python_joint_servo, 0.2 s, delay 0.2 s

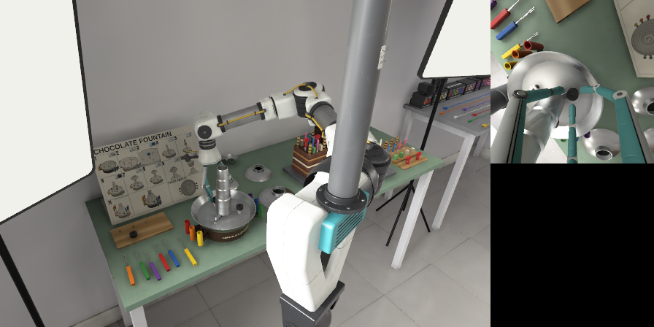R joints 97 43 -110 95 102 -78 121, 575 -231 103, -17 4 -99, 30 -95 -9, 39, tips 0 -26 199, 22 12 199, -22 13 199. Torso joints 389. Base. Camera -227 483 907, 57 -63 -52, -74 -67 1
arm.servo_j([1.698, 0.744, -1.919, 1.656, 1.782, -1.366, 2.116])
arm.gripper.move(0.039)
arm.move_thumb(0.000, -0.026, 0.199)
arm.move_index(0.022, 0.012, 0.199)
arm.move_middle(-0.022, 0.013, 0.199)
torso.move(0.389)
base.move(0.000, 0.000, 0.000)

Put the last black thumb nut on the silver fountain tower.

arm.servo_j([1.724, 0.673, -1.866, 1.643, 1.780, -1.398, 1.665])
arm.gripper.move(0.035)
arm.move_thumb(0.000, -0.025, 0.199)
arm.move_index(0.021, 0.012, 0.199)
arm.move_middle(-0.021, 0.012, 0.199)
torso.move(0.387)
